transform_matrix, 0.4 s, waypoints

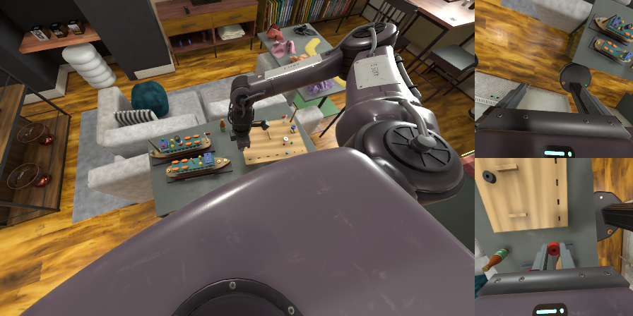R 394 -228 133, 0 -1 -100, -93 36 0, 22. L 348 383 499, 0 0 -100, 0 -100 0, 110. Base. Head -31 65. Camera 107 -32 744, 36 -22 -90, -52 -85 0
right matrix: -0.359 -0.934 -0.001 0.394 -0.934 0.359 -0.006 -0.228 0.006 -0.001 -1.000 0.133; gripper: 0.022
left matrix: 1.000 0.000 -0.002 0.348 0.000 -1.000 0.000 0.383 -0.002 0.000 -1.000 0.499; gripper: 0.110
base: 0.000 0.000 0.000
head: -0.548 1.126

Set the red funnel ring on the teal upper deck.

right matrix: -0.356 -0.934 -0.004 0.429 -0.934 0.356 -0.005 -0.092 0.006 0.002 -1.000 0.162; gripper: 0.018
left matrix: 1.000 0.000 -0.001 0.348 0.000 -1.000 -0.001 0.384 -0.001 0.001 -1.000 0.499
